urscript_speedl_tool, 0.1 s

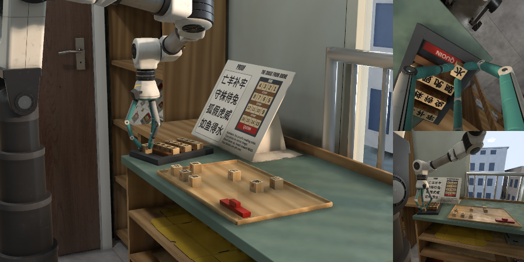R -157 449 1819, -1 100 -2, -65 1 76, 25, tips 0 -16 199, 16 9 199, -19 9 199. Base. Camera 1267, 0 22 98, 100 0 0

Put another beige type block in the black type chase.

speedl(in_tool([0.000, 0.000, 0.000, 0.00, 0.00, 0.00]), a=5)
rq_move(222)
set_thumb([0.000, -0.018, 0.008])
set_index([0.025, 0.005, 0.005])
set_middle([-0.021, 0.010, 0.005])
set_base([0.000, 0.000, 0.00])
